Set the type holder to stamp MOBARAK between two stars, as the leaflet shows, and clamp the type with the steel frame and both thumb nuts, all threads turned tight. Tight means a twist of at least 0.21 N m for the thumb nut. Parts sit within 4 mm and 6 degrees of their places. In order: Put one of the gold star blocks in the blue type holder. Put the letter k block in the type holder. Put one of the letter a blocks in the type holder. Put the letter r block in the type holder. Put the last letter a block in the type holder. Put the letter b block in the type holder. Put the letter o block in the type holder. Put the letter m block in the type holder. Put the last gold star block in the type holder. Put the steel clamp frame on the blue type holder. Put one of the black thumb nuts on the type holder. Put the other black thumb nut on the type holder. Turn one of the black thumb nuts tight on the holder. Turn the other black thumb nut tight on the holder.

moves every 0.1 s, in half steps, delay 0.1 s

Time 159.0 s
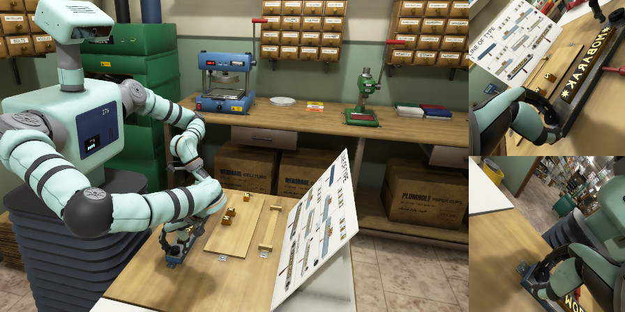C524 R462647431501600501401501516036t513515604i520564605m506564605e435583382 L478647494499600500408499539035t513484604i520436605m505436605e460607578

R496496502498448501500 L495494496503450496500
R496496502497484499500 L496496497501486497500
hold
R498498501
Rt500504500i500496500m500495500 Lt500496500i500505500m500505500
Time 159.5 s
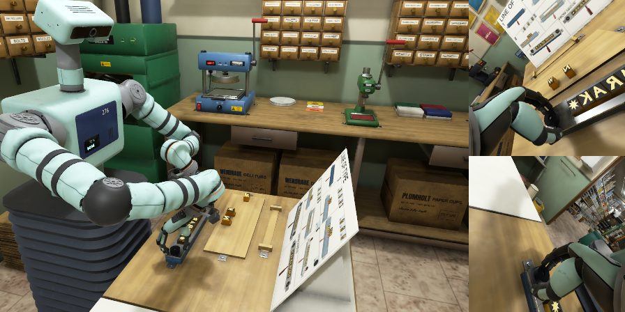C524 R463647431501600500404501473036t513515604i520564605m506564605e440582388 L478646494500600500400500497036t513484604i520436605m505436605e456619566

Rt500505500
Ri500496500m500495500 Lt500496500i500505500m500505500
Rt500504500i500496500m500494500 Lt500496500i500505500m500505500
Rt499504500i500496500m500499500 Li500501500m500505500
Rt499504500i500501500 Lt500497501m500500499
